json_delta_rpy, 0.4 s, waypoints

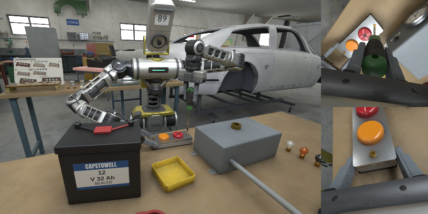R 416 -92 27, -5 84 -54, 100 7 0, 71. L 407 78 219, -1 0 -100, 77 64 -1, 34. Base. Camera 1065 -221 426, -91 23 -34, 23 97 2

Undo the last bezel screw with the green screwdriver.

{"right": {"position": {"x": 0.1, "y": -0.1, "z": 0.1}, "rotation": {"roll": 0.7, "pitch": -0.1, "yaw": -0.4}, "grip": 0.55}, "left": {"position": {"x": -0.9, "y": 1.1, "z": -18.5}, "rotation": {"roll": -0.1, "pitch": 0.0, "yaw": 0.1}, "grip": 0.01}}
